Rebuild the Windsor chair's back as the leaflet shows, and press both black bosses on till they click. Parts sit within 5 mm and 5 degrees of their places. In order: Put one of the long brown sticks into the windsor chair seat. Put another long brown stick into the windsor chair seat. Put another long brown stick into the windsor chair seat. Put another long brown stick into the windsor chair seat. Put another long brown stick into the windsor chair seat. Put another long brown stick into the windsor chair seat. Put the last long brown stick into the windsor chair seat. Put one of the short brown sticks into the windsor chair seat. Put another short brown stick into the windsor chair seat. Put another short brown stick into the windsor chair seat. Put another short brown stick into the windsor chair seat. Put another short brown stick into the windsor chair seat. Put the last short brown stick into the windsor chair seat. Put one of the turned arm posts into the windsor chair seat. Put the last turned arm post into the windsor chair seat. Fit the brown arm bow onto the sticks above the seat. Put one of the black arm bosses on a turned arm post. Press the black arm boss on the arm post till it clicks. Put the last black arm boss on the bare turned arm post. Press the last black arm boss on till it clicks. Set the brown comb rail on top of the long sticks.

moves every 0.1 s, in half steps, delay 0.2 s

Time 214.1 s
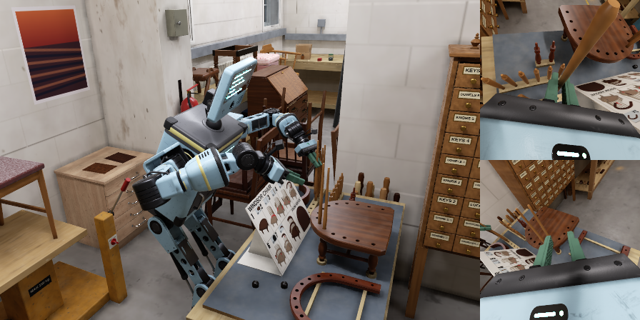C522 R547638536583550523526501403030e429635513 L591683664548565442424499435009e542654769

L501438425
L501456409e554472412
L499478400499500497500
L496488396
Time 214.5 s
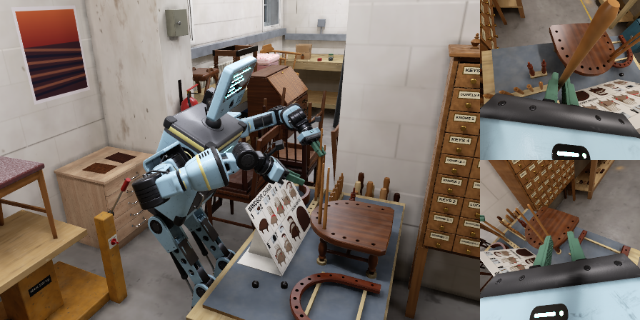C522 R547639536583550523526501403030e429634513 L592665651548565441423499436009e552648756

L492490397
L485494396e529484400
L478496397e520480400
L470498401e513484401
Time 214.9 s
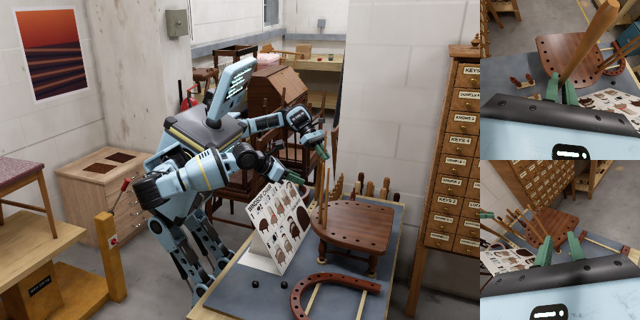C522 R548638536583550523526500403030e429635513 L591661626548565441423499436009e564643729

L465500403500500500500e507486401
L464502405
L464502405
L468506412
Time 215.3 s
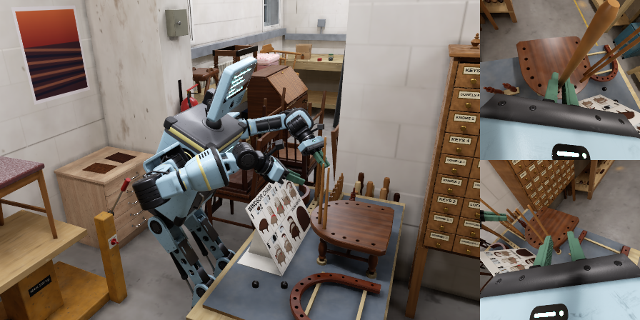C522 R547639536583550523526500403030e429635513 L586661606548565441423499436009e566641713

L475516426
L484524445
L490528463
L494518482
